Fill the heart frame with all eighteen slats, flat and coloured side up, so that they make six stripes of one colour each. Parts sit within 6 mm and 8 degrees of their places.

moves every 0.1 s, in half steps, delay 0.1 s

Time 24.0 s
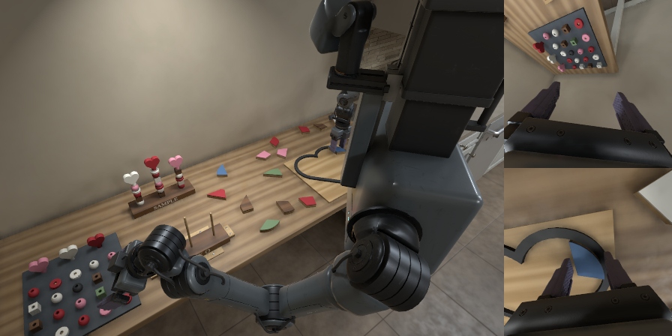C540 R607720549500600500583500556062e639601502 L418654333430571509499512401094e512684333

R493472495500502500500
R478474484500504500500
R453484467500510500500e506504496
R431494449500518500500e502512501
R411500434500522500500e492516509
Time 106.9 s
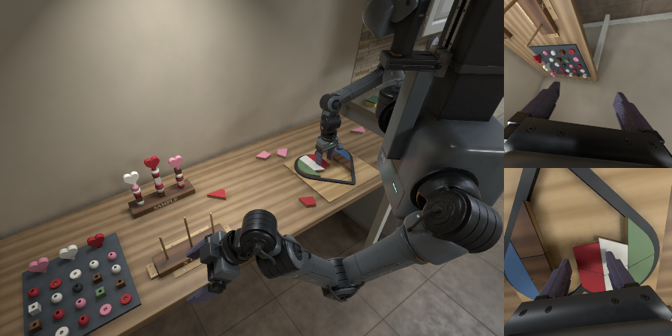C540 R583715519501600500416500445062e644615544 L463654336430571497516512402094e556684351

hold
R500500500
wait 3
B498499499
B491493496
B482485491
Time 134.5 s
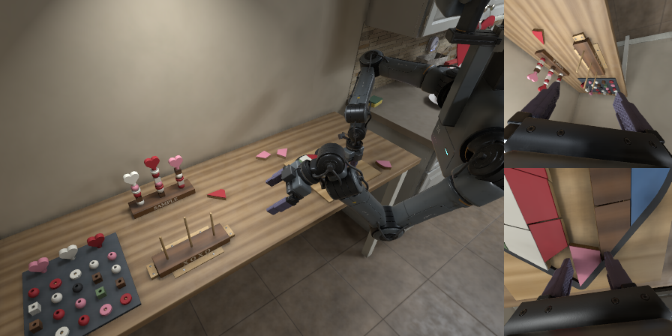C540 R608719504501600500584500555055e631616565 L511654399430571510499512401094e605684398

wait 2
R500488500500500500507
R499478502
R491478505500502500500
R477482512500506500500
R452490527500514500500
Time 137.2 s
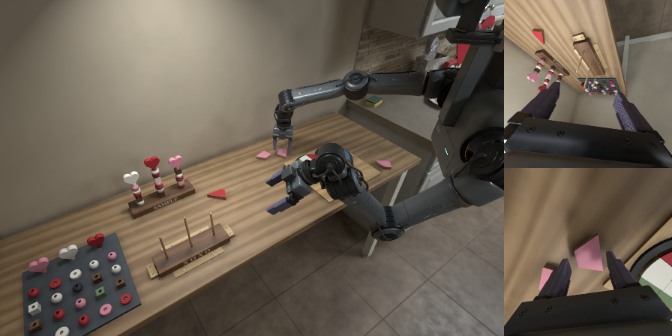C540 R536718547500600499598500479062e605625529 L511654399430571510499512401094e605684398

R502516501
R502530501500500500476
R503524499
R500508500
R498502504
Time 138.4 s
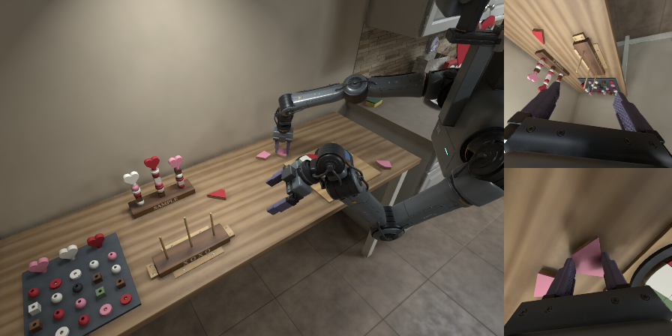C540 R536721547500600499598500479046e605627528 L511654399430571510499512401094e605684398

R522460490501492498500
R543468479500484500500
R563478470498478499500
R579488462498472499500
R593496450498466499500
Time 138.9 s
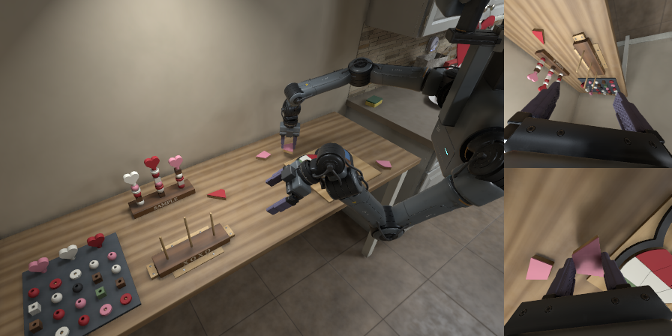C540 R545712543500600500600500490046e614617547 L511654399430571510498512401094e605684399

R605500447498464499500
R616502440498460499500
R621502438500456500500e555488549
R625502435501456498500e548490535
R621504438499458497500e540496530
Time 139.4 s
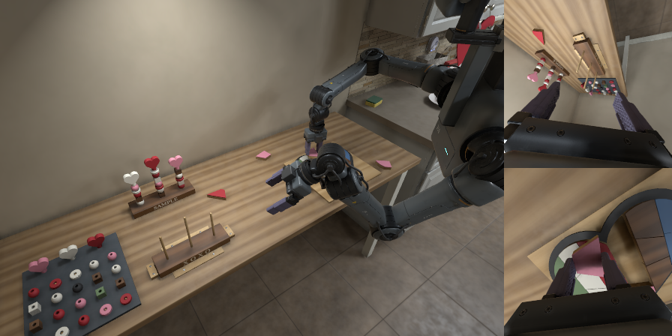C540 R574711528499600500597501526046e631613566 L511654399430571510498512401094e605684399

R604506448499462497500
R580508460499470497500
R550512473499482497500
R525510487498492499500
hold
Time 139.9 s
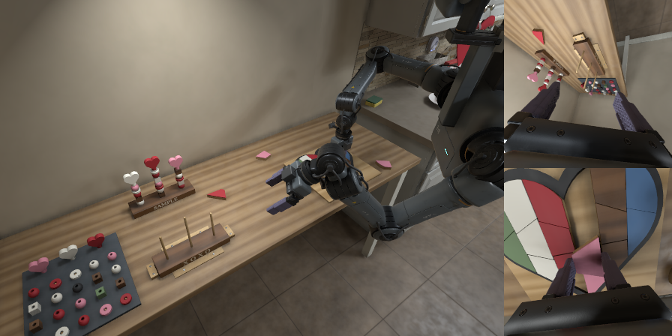C540 R599713516500600500584500554046e638614571 L511654399430571510499512401094e605684399

R503502499
hold
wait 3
R501500498
R503504497
R503512499
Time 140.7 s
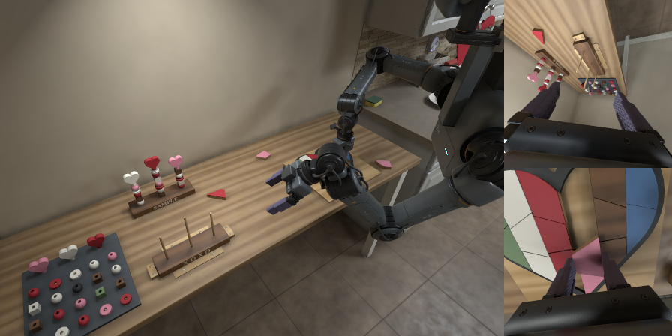C540 R600713516500600499584500555046e638614571 L511654399430571510499512401094e605684398

R500518500
R500518500
R500516500
R503512499
R503506497
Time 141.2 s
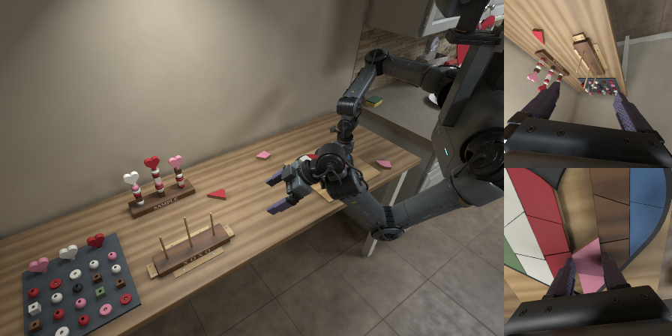C540 R601718515500600499584500555046e638617570 L511654399430571510499512401094e605684398

hold
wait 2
R500500500500500500510
R500500500500500500509
hold
hold
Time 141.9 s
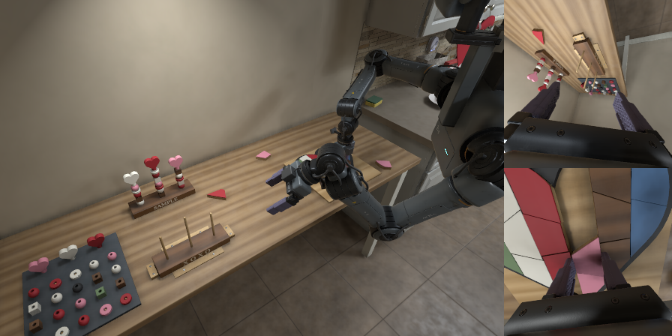C540 R601719515500600499584500555047e638617570 L511654399430571510499512401094e605684398

hold
hold
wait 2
R500490500500500500507
R502482501
R500478500
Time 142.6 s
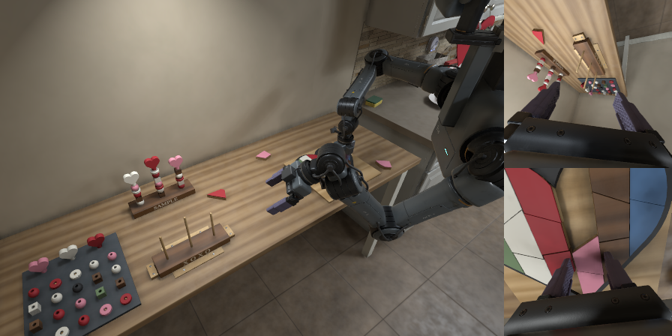C540 R601717515500600499584500555055e638617570 L511654399430571510499512401094e605684398

R500480500
R500488500
hold
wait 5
R501500498
hold
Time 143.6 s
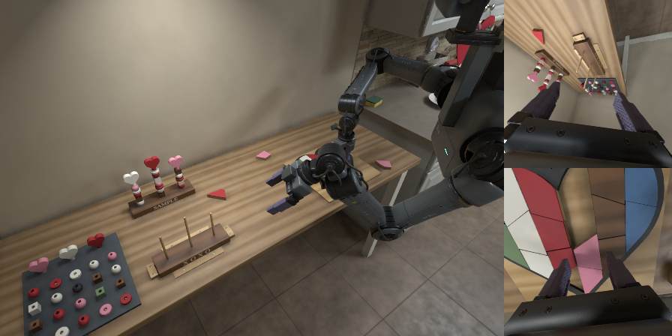C540 R601714515500600499584500555062e638615571 L511654399430571510499512401094e605684398

hold
hold
B501502499
B504507497
B508514494
B513521491
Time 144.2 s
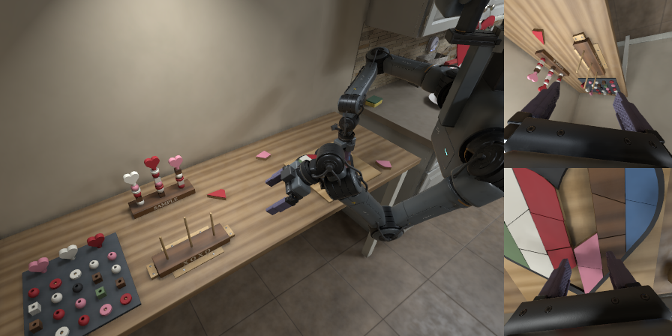C540 R601714514500600499584500554062e638615570 L510654399430571510498512401094e604684398

B517527488
R496500499 B520533485
B524539482
B527544479
B530549478
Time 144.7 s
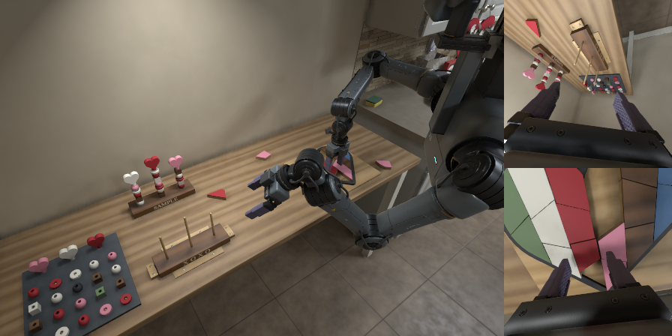C540 R591714505500600499587500550062e630615559 L494654395431571513493512401094e587684389

B532552476
B534555475
B536557474
B537558473
B537558473
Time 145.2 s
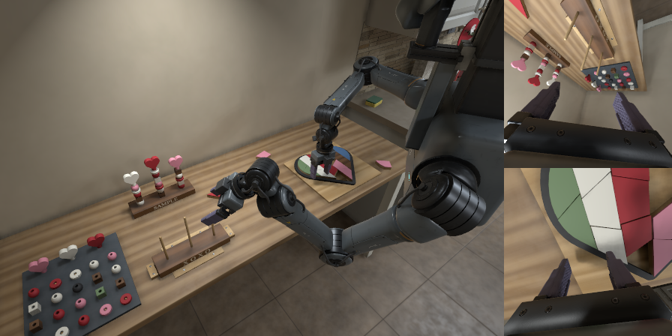C540 R571714491500600499591500542062e616615541 L464654390432571520484512402094e557684375

B536558474
B535557474
B534554475
B532551476
B529548478
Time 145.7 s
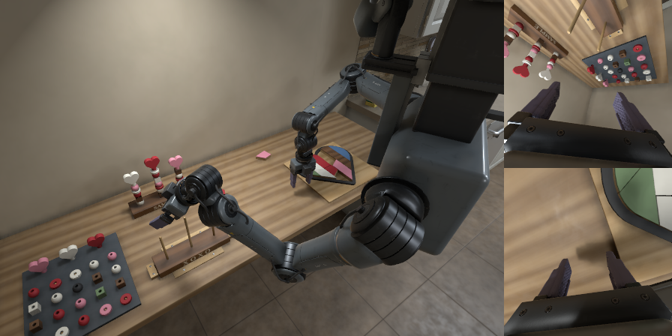C540 R548714477500600499595500532062e597615522 L431654387435571527474512404094e522684363

B527544480
B524538482
B520533485
B516527488
B512520491
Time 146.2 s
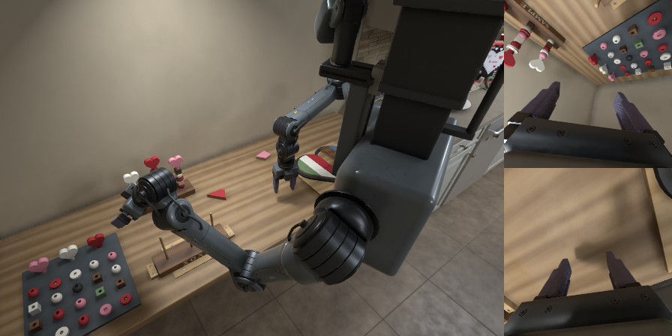C540 R530714469500600499597500525062e583615510 L407653388437571531467512406094e496684357

B508513494
B503506497
hold
hold
hold
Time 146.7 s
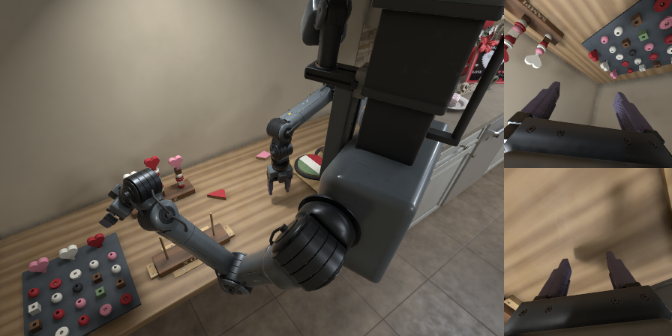C540 R526714466500600499597500523062e579615507 L401654388438571533465512407094e489684356

hold
hold
hold
R494500502500506500500
R484500501500514500500
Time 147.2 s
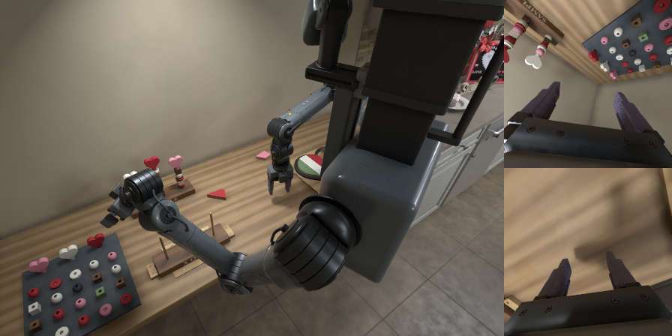C540 R526714466500600499597500523062e580615507 L401654388438571533465512407094e490684356

R462500504500534500500
R440500507500556500500
R417500510500574500500
R403500511500588500500
R395498511500594500500e422510468
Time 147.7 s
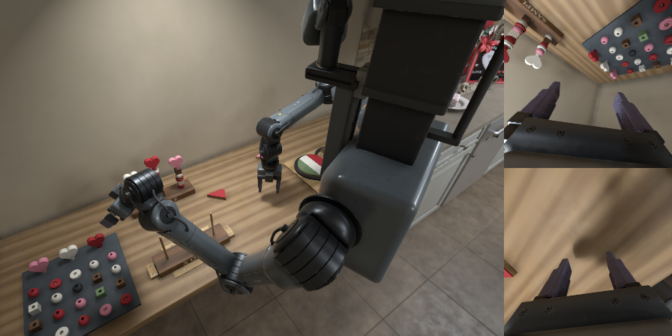C540 R513714468500600500598500482062e570617504 L401654388438571533465512407094e489684356

R395500511500596500500e416490462
R395500513500596500500e422496458
R397500513500596500500e424502452
R397500513500596500500e421502444
R399502513502592502500e421498438
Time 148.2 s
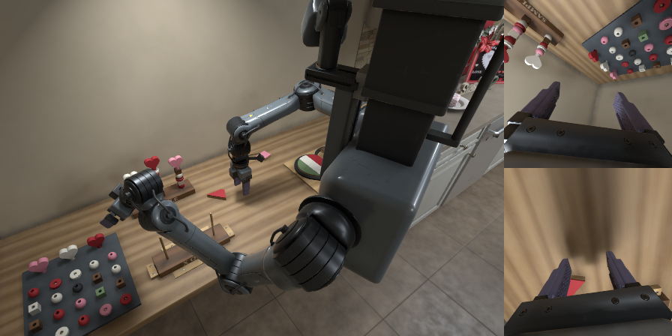C540 R484714471500600499545499411062e548618493 L401654388438571533465512407094e489685356

R415510512502578502500e431508438
R431514508502564500500e443520437
R458518506500540500500e466524456
R480516503500520502500e485516481
hold
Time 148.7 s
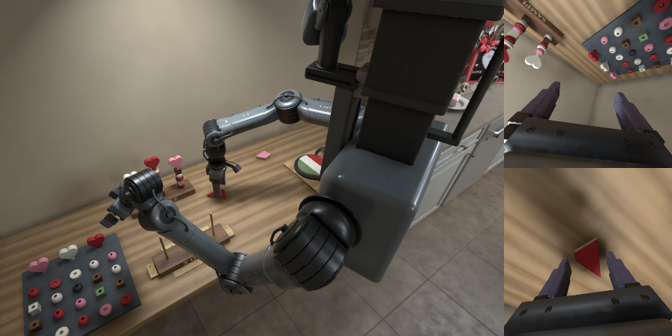C540 R462717473500600500480500402062e531621476 L401654388438571533465512407094e489684356

R500502502502502500500
R500500502
hold
hold
hold
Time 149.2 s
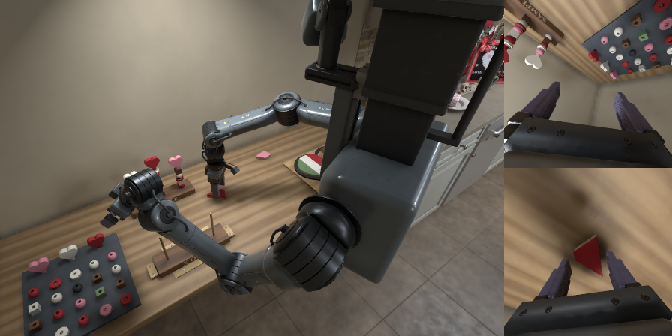C540 R462718473499600501476501403062e530622475 L401654388438571533465512407094e489684356

hold
R502502502
hold
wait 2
R500514500
R502528500500500500476
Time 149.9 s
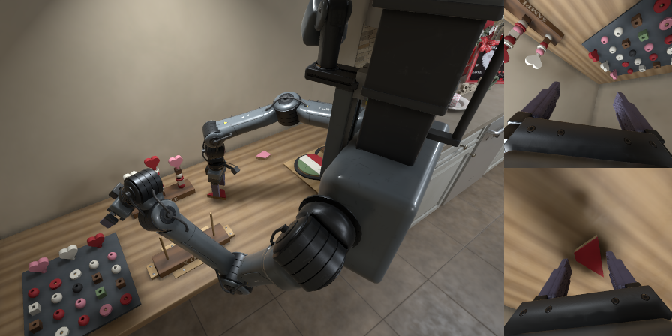C540 R462718473499600501476501403062e531622475 L401654388438571533465512407094e489684356

R502522500
R500510500
hold
hold
hold
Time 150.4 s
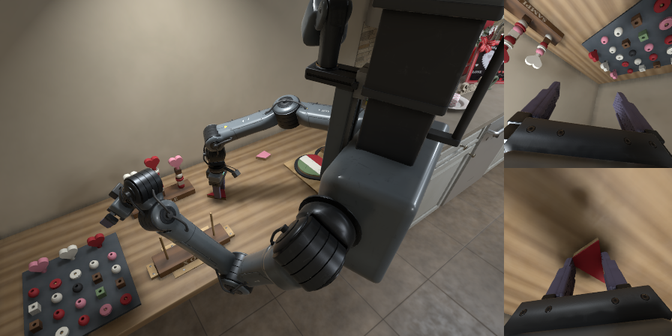C540 R462722474499600501476501403046e530624475 L401654389438571533465512407094e489684356

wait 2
R500484500
R502468500500498500500
R510458503500494500500
R524458505500488500500
R554468509500474500500
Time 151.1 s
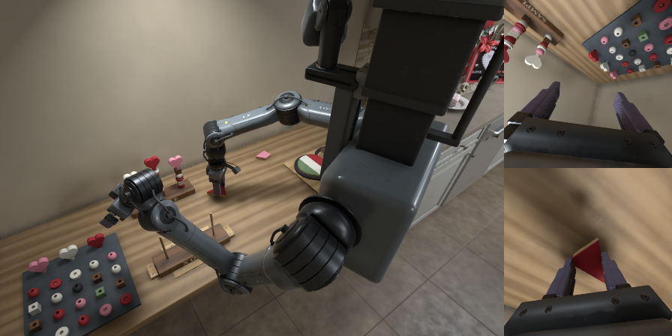C540 R463716474499600501478501402046e532621477 L401654388438571533465512407094e489684356

R583480514498460500500
R607492518498448498500e586472573
R619498520500440498500e597470569 Le502498500
R627500519500436500500e607476564
R629500519500436500500e609478554
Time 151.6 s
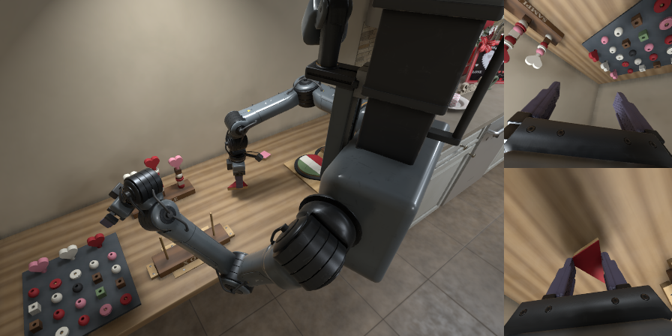C540 R487711478499600501519501402046e552613496 L401654388438571533465512407094e490684356

R627500519500436498500
R625502519498436498500
R627500519498436498500
R629500521500436500500
R627500521500436500500
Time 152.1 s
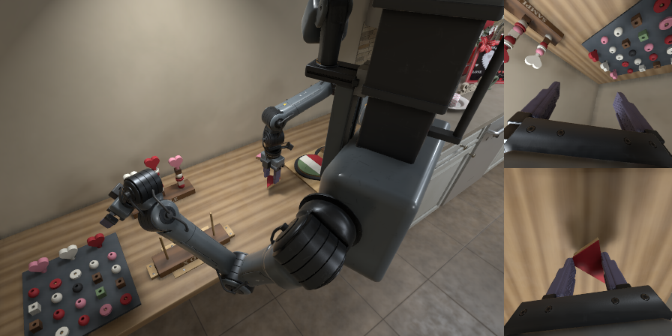C540 R522711484499600500573500431046e584609507 L401654388438571533465512407094e490684356

R627500521500436498500
R625500521500436498500
R627502519500434500500
R627502521500434500500
R627500521500436500500
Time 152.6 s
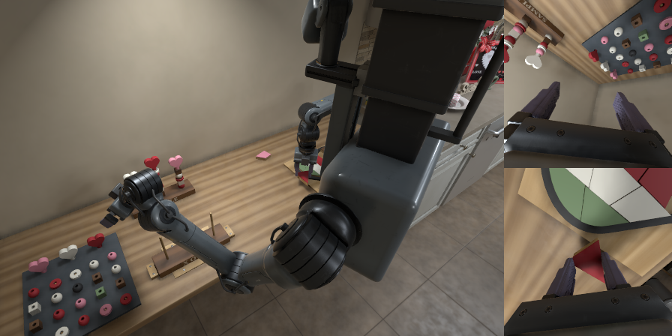C540 R558711490499600499599501486046e623611505 L401654388438571533465512407094e490684356

R625500521500436500500
R623502518502438500500e619524410
R607506516502446498500e588502422
R585506514502458498500e559490439
R549508513500474500500e534490464
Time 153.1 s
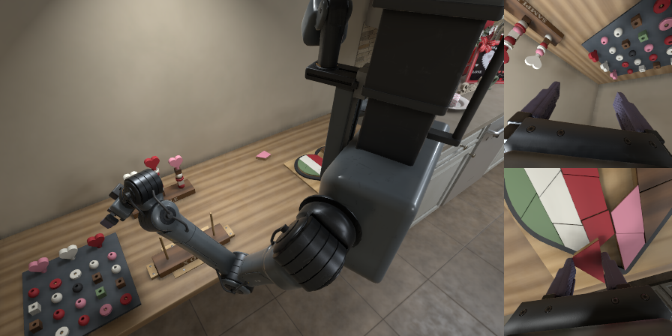C540 R591712495500600499590500543046e658617483 L402654388438571533465512407094e490684356

R524508505500486500500
R508506502
R502502500
R500500500
hold
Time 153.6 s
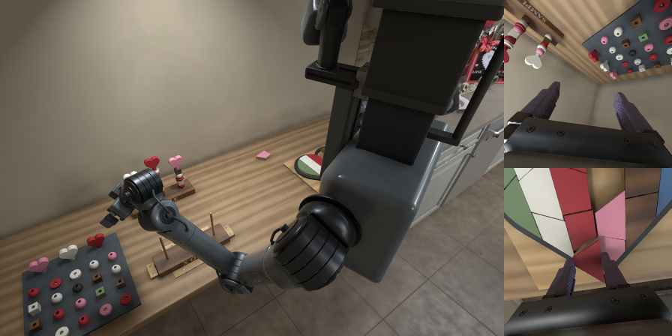C540 R599713497500600499584500555046e663616478 L401654388438571533465512407094e490684356

R500500500498500502500
R500502498493500510500
R502502498489500517500
R502504498491500516500
R502508500496500508500
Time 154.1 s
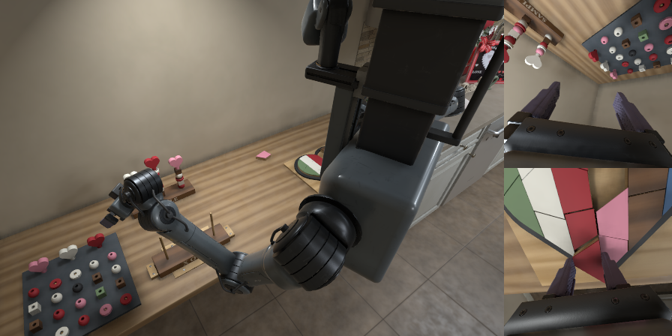C540 R599714496492599494583510554046e666616474 L401654388438571533465512407094e490684356

R500506502
R502502506
hold
R500502502502500496500
R496506498509500488500
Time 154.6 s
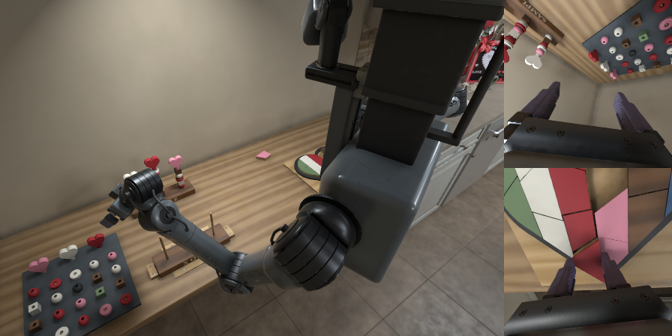C540 R599715497490599493583512554046e666616473 L401654388438571533465512407094e490684356

R496510496513500481500
R496512498509500486500
R498514500502500494500
R502510500
R500506500
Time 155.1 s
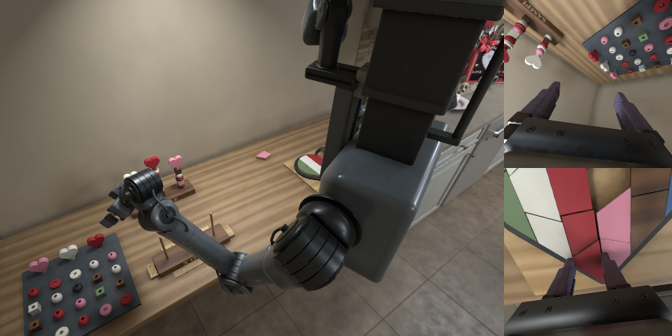C540 R598718497500600499584500555046e661615480 L401654388438571533465512407094e490684356

hold
hold
hold
R500500500500500500510
R500500500500500500509
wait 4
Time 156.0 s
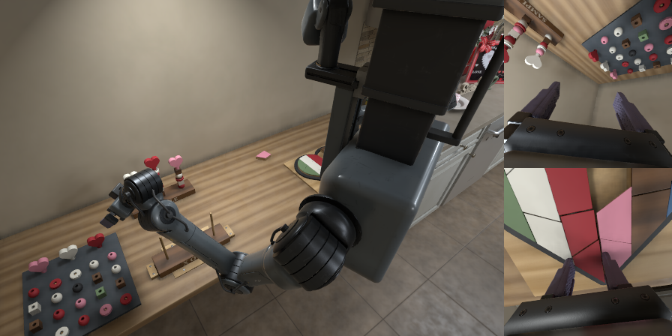C540 R598718497500600499584500555055e661615480 L401654388438571533465512407094e490684356

hold
hold
R500490500500500500507
R502480500
R510478503500496500500
R522482507500490500500e521502475
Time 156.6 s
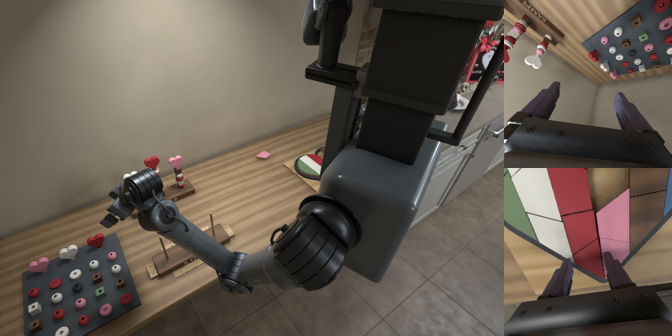C540 R598716497500600499584500555055e662615479 L401654388438571533465512407094e490684356

R549490519500480500500e530504460
R577498530500470500500
R602500537500460500500
R614500542500454500500e535486442
R620500544500452500500e529484447
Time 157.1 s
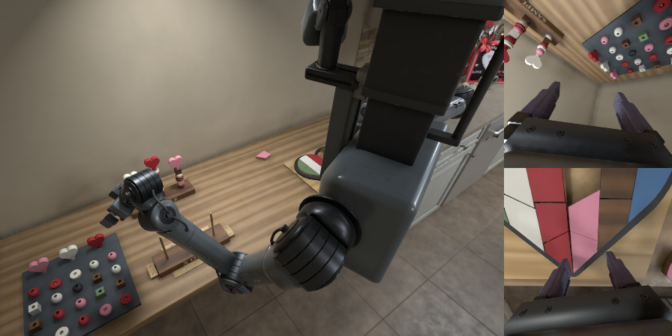C540 R615714503500600499569500572062e670614467 L401654388438571533465512407094e489684356

R620500546500450500500e518482463
R620502546500450500500e513482473
R614504544500452500500e507482486
R598508537502458498500e500488498
R579514530502466498500e496496508
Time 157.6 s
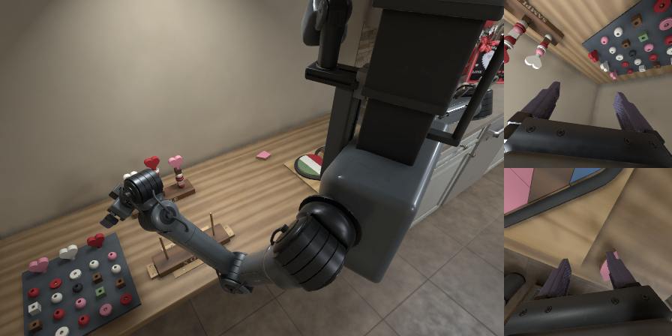C540 R648714516500600499529501596062e675609458 L401654388438571533465512407094e490684356

R549518519500478500500e498500508
R524514509500490500500e495500510
R508508502
hold
R500500500
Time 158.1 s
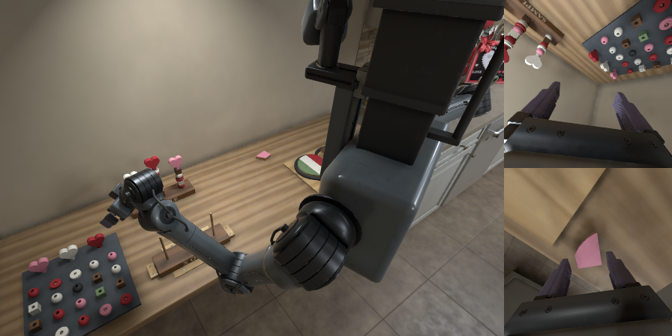C540 R660718520500600499512501599062e674609460 L401654388438571533465512407094e490684356

hold
R498504500
R496516500500498500500
R496526500500498500476
R498522502
hold
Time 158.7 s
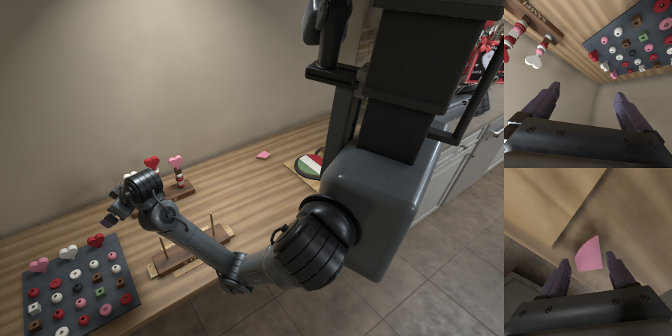C540 R660721520500600499511501599062e673610461 L401654388438571533465512407094e490684356

R500502500
hold
hold
hold
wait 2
R500484500500500500490
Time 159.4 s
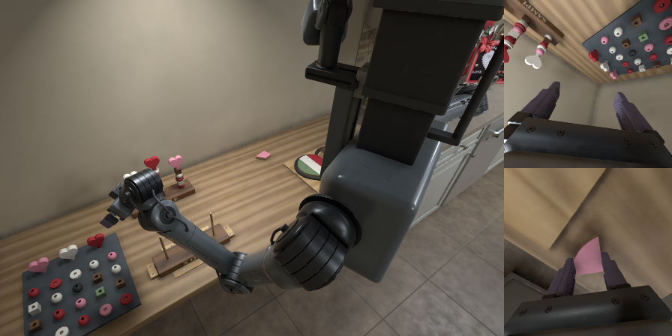C540 R659722521501600499511501599046e673610462 L401654388438571533465512407094e490684356

R498468500
R492460502500504500500e505492488
R480460505500508500500e505498490
R451468511500516500500
R425482516500526500500
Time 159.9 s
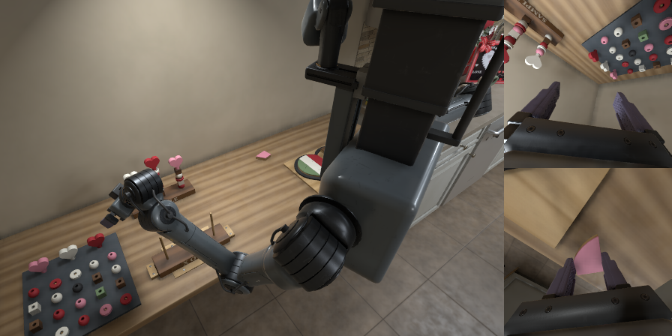C540 R657714521500600500514500599046e674608459 L401654388438571533465512407094e489684356

R403492523500534500500
R388498526500538500500e469522556
R384500528500538500500e463526562
R382500528500540500500e454520570
R382500526500540500500e446514569
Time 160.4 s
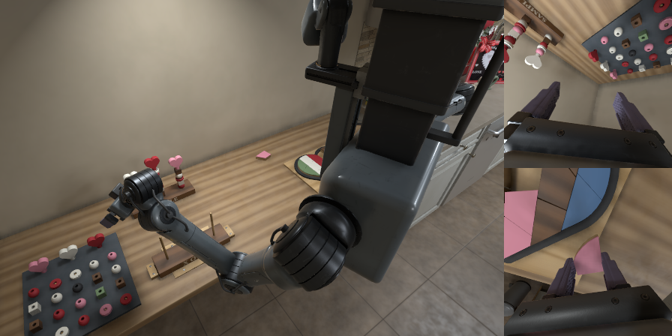C540 R630712527501600500544500590046e667612472 L401654388438571533465512407094e489684356

R384500526500540502500
R384500528500540502500
R388500526500540500500
R403504523500534500500
R425508518500526500500
